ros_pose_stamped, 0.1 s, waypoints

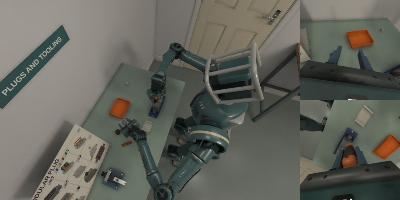R 381 5 202, 1 0 -100, 73 69 1, 33. L 534 195 123, 71 -41 -57, -49 -87 1, 50. Base. Camera 257 521 1096, 15 -48 -86, -94 -33 2
right_pose: {position: {x: 0.3814, y: 0.0054, z: 0.2019}, orientation: {x: 0.396, y: 0.918, z: 0.002, w: 0.007}}
right_gripper: {position: 0.0328}
left_pose: {position: {x: 0.5343, y: 0.1954, z: 0.1225}, orientation: {x: 0.858, y: -0.221, z: 0.447, w: 0.122}}
left_gripper: {position: 0.0503}
base: {forward: 0.0000, left: 0.0000, turn_left: 0.000}

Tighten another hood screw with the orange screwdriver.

right_pose: {position: {x: 0.3816, y: 0.0053, z: 0.1991}, orientation: {x: 0.519, y: 0.855, z: 0.003, w: 0.004}}
right_gripper: {position: 0.0000}
left_pose: {position: {x: 0.5348, y: 0.1950, z: 0.1229}, orientation: {x: 0.859, y: -0.221, z: 0.445, w: 0.124}}
left_gripper: {position: 0.0512}
base: {forward: -0.0004, left: -0.0002, turn_left: 0.000}
